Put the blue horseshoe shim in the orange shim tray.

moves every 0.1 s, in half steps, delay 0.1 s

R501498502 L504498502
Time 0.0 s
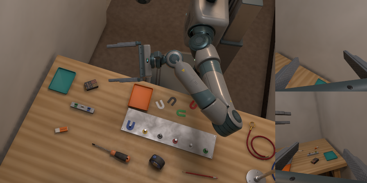C563 R493801541453507412417531547128e545877617 L494772418401517499492456590128e618788363

R503496501 L502496503
R503488501e500490500 L502488503e497492499
R504478502e502480499 L501476502e497480499
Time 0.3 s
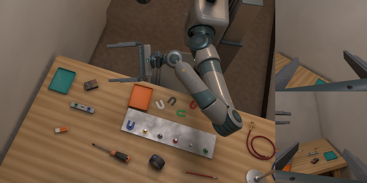C563 R493801541453507412417531547128e545877617 L494772418401517499492456590128e618788363

R502464503e502468499 L503464501e497466499
R502454503e502456499 L504452502e500454500
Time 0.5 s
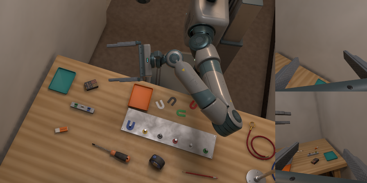C563 R493800540453507412417531547128e545875617 L494770418401517499492456590128e618787363

R502442503e497446499 L504442502e497448499
R503432501e493436500 L502430503e492444498
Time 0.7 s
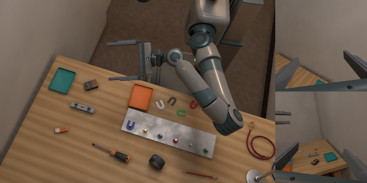C563 R493797541453507412417531547128e545872617 L494767418401517499492456590128e618784363

R503430501e493434500 L502430503e492442498
R503430501e494434502 L502430503e492442498
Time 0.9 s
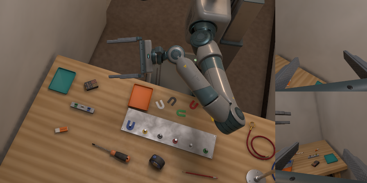C563 R493792541453507412417531547128e544868617 L494762418401517499492456590128e618779363

R501436502e497438499 L503434501e496442501
R502438503e500440500 L503436501e497442499
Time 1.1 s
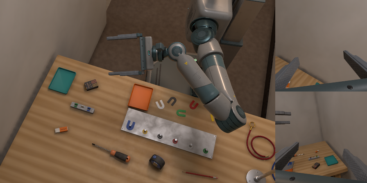C563 R493785540453507412417531547128e543860617 L494756418401517499492456590128e617772363

R502438503e502442499 L503438501e497442499
R504438502e502440499 L504436502e497440499
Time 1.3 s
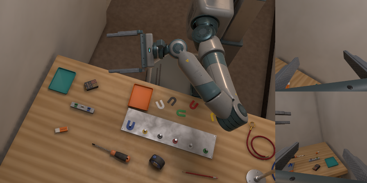C563 R493782540453507412417531547128e543857617 L494752418401517499492456590128e617770363

R504438502e500440500 L504436502e497438499
R504440502e502442499 L502438503e497440499
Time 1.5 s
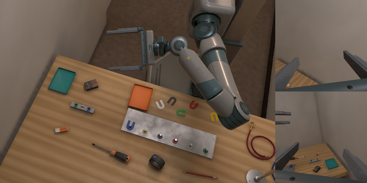C563 R493777541453507412417531547128e543852617 L494747418401517499492456590128e617766363

R501438502e500442500 L501438502e497440499
R501440502e502444499 L501440502e497442499
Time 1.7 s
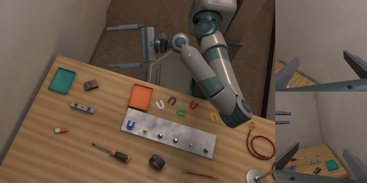C563 R493772541453507412417531547128e543848617 L494742418401517499492456590128e617761363

R501440502e502442499 L504440502e497442499
R504440502e502442499 L504438502e500440500
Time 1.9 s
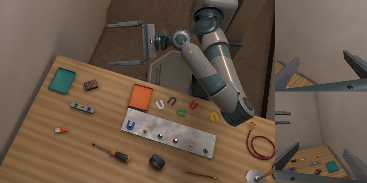C563 R493767541453507412417531547128e543843617 L494738418401517499492456590128e617756363

R504438502e502442499 L504438502e497440499
R504436502e500440500 L504436502e497440499
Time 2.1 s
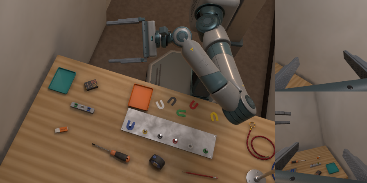C563 R493763541453507412417531547128e544839617 L494733418401517499492456590128e617751363

R502438503e502440499 L502438503e497440499
R501436502e499438498 L502436503e497440499
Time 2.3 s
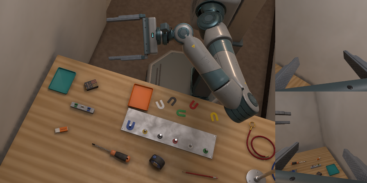C563 R493758541453507412417531547128e544834617 L494729418401517499492456590128e617747363

R502438503e500440500 L502436503e497440499
R504438502e499442498 L504438502e497442499
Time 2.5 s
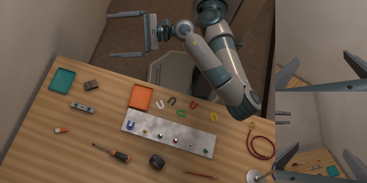C563 R493753541453507412417531547128e544829617 L494724418401517499492456590128e617742363

R504440502e500444500 L504440502e497444499
R504442502e502446499 L504442502e497444499
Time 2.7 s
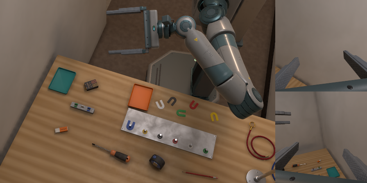C563 R493749541453507412417531547128e544824617 L494719418401517499492456590128e617737363

R503448501e506450498 L504446502e500444500
R503458501e511458498 L504456502e503448501
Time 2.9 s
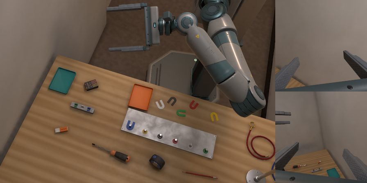C563 R493743541453507412417531547128e544818617 L494714418401517499492456590128e618730363

R502470503e509472499 L504468502e503462501
hold
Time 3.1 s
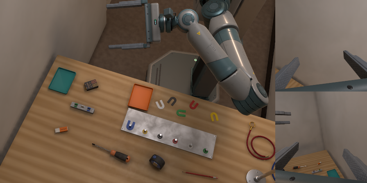C563 R493741540453507412417531547128e544816617 L494711418401517499491456590128e618728363

R502492503
hold
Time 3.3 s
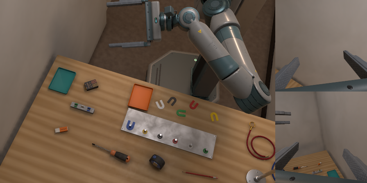C563 R493739541453507412417531547128e545814617 L494709418401517499491456590128e618726363

hold
hold
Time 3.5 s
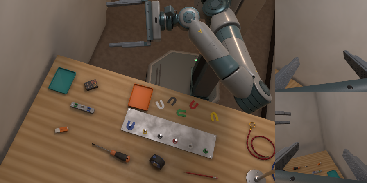C563 R493739541453507412417531547128e545814617 L494709418401517499492456590128e618726363

R504496502 L503498501500500500491
L497510492501498497500
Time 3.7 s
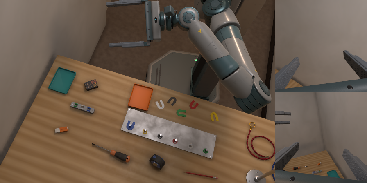C563 R493739541453507412417531547128e545814617 L494709418401517499492456590128e618726363

L491526482501494494484
L483554463502488489500
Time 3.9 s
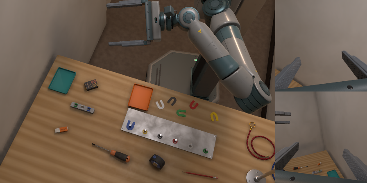C563 R493739541453507412417531547128e545814617 L493710417402518499491456589110e619725363

L477582448503484483491
L477610436504478478500
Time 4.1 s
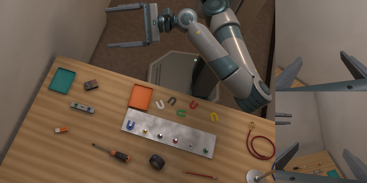C563 R493739541453507412417531547128e545814617 L492713415402519497488456589110e619725363

L479628432505476475492e489500498
L487638434505474475500e483506497
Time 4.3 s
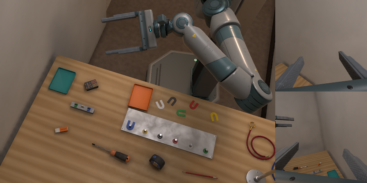C563 R493739541453507412417531547128e545814617 L489723409404526491479456587093e618725364

L494644437504474473491
L501648441505474472500
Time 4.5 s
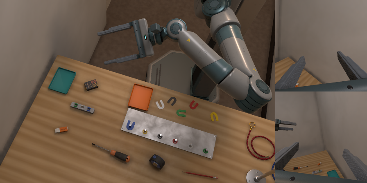C563 R493739541453507412417531547128e545814617 L488731405406531486473456586093e618725363

L508650447505474472491
L514652452505474472500
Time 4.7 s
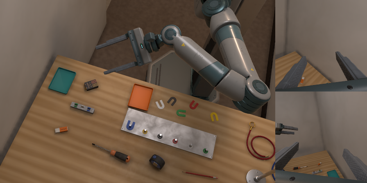C563 R493739540453507412417531547128e545814617 L488746399411540479462458582075e616725363

L520654458505474472491e461516495
L527654465505474472500e455524494
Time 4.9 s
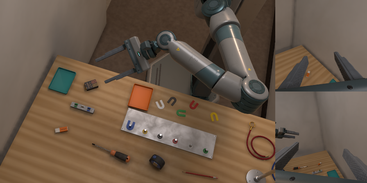C563 R493739541453507412417531547128e545814617 L488755396414545475455459579075e615725363

L532654469505472472492
L540652473504472473500
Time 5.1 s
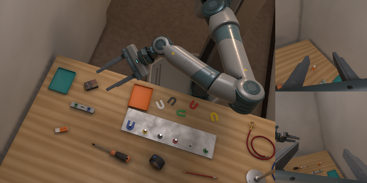C563 R493739541453507412417531547128e545814617 L490771392421553469445462574058e610727362

L544652480504474473500
L550652485505474472500
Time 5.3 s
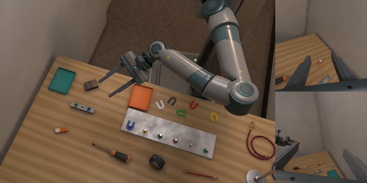C563 R493739541453507412417531547128e545814617 L492780390426558465439464571058e608728362

L554650488505474472500
L558650493505474472500
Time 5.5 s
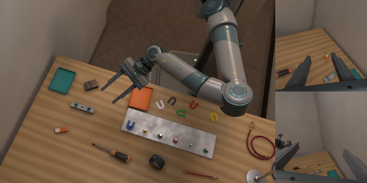C563 R493739541453507412417531547128e545814617 L496795388435565460430469564058e602732362

L563648496505474472500
L565648500505474472500
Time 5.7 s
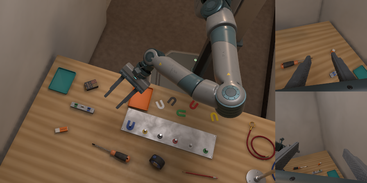C563 R493739541453507412417531547128e545814617 L499804388441568458425472560058e600733362

L567646503505474472500
L569644506505474472500
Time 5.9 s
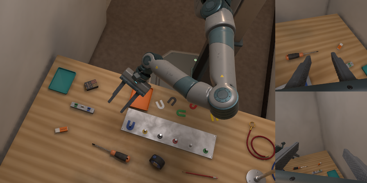C563 R493739541453507412417531547128e545814617 L504816387449573455419477555058e596737362

L572642510505474472500
L572640510504474473500
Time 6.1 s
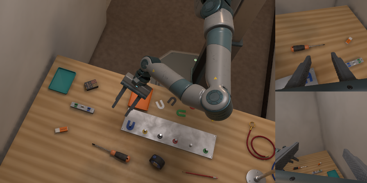C563 R493739541453507412417531547128e545814617 L511830388460578453413484547058e590745362

L570634511505476475500
L562618509504478478500
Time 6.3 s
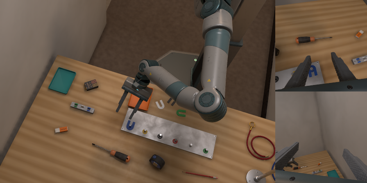C563 R493739541453507412417531547128e545814617 L515839388467581451410488542058e588748363

L550600507504482481500
L535574505503486486500
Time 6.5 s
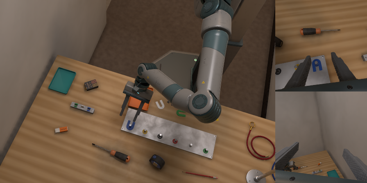C563 R493739541453507412417531547128e545814617 L519849389475583451407494536058e584754364

L522552504501490490500
L514530503501494494500
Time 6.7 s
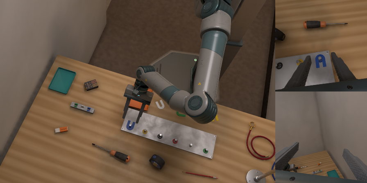C563 R493739541453507412417531547128e545814617 L523856389481585450405498532058e582758365

hold
hold
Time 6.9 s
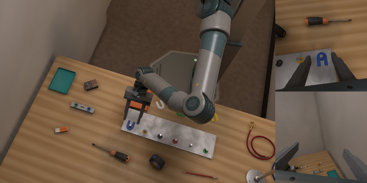C563 R493739541453507412417531547128e545814617 L524859389484585450405500530058e581760365

hold
hold
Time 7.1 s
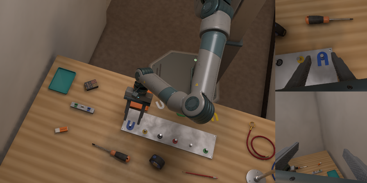C563 R493739541453507412417531547128e545814617 L524860389485585450404500530058e581760365

hold
hold
L502496503
L502494503
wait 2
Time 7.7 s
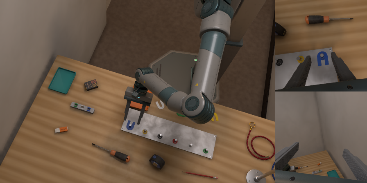C563 R493739541453507412417531547128e545814617 L524860389485585450404500530058e581760365

hold
hold
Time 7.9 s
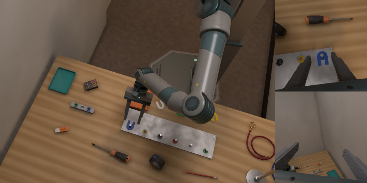C563 R493739541453507412417531547128e545814617 L524860389484585450404500530058e581760365

L499510498
L497522495
L496538491
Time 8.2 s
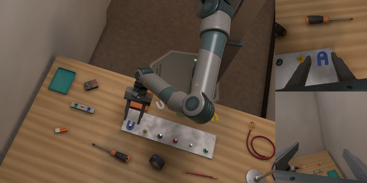C563 R493739541453507412417531547128e545814617 L524860389484585450404500530058e581760365

L496544486500502500500
L497544485e487516506
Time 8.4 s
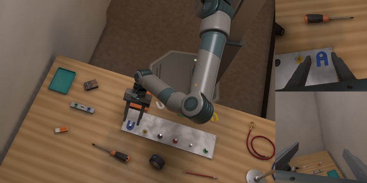C563 R493739541453507412417531547128e545814617 L523864388485585450404500530058e581762366

L497538488
L497528492
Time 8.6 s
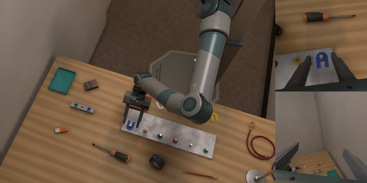C563 R493739540453507412417531547128e545814617 L523868387484585450405500530058e579763366

L499520496
L501512497
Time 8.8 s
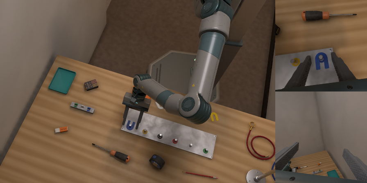C563 R493739541453507412417531547128e545814617 L523870386484585450405500530058e579764367

hold
hold
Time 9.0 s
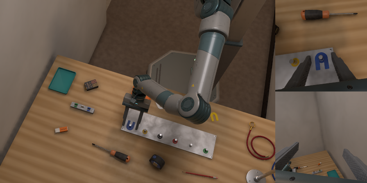C563 R493739541453507412417531547128e545814617 L523871386484585450405500530058e579764367

L503498501500500500460
L503498501500500500460
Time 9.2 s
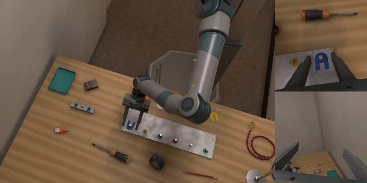C563 R493739541453507412417531547128e545814617 L523871386484585450405500530056e579765367

L503498501500500500460
hold
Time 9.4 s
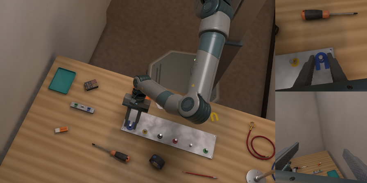C563 R493739541453507412417531547128e545814617 L523871386484585451405500530037e579764367

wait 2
L501486502
L500472500
L502450499
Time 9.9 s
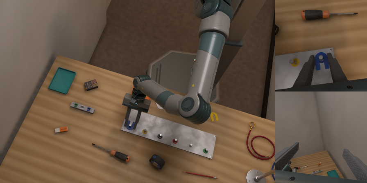C563 R493739541453507412417531547128e545814617 L523871386484585451405500530037e579764367

L502434503
L508430523500502500500
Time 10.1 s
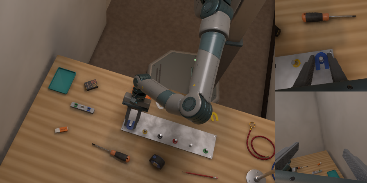C563 R493739540453507412417531547128e545814617 L523867386484586451405500531037e580763366

L516436549500506500500
L527452583502512499500
